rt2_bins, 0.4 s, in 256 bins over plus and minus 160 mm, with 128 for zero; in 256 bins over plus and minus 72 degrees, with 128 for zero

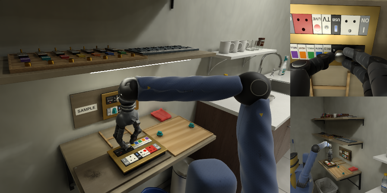R 485 183 82, 1 0 -100, -42 91 0, 16, tips 0 -20 176, 15 19 178, -15 18 178. Base. Camera -209 233 602, 91 -17 -38, -17 -98 2

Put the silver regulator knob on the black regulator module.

0 128 128 123 128 128 128 253 128 128 128 128 128 128 128 128 128 128 128 128
